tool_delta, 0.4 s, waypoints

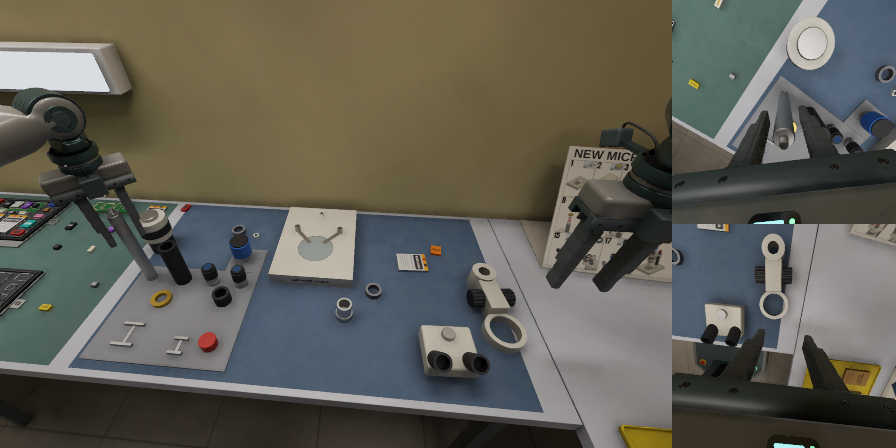R 376 366 290, 0 100 0, 100 0 -9, 60. L -453 436 468, 0 100 0, 77 0 64, 46. Base. Camera 579, 0 66 76, 100 0 0

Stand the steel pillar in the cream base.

R500500500 L500500501500500500460 B500500500
